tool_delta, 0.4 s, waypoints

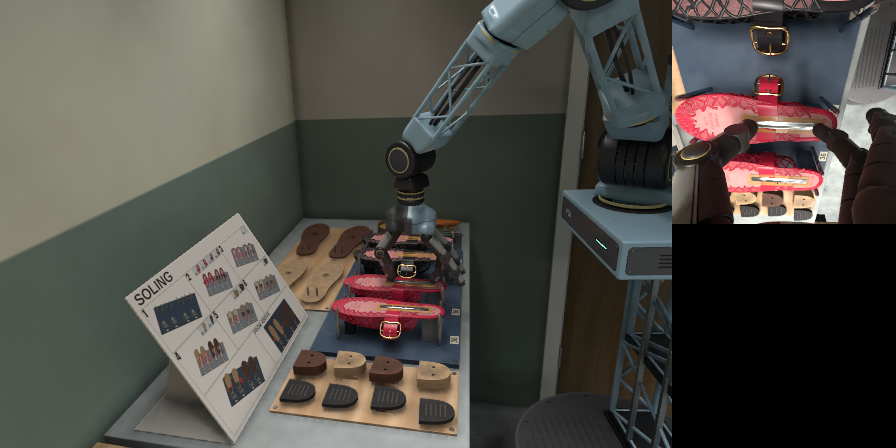R 147 511 1068, 0 100 0, 97 0 -24, 75, tips 0 -48 176, 30 111 167, 0 50 178, -30 111 167. Camera 604, -2 33 94, 100 6 0

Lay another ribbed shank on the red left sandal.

R500500500500500500535t500480500i500514490m500515500r500513490
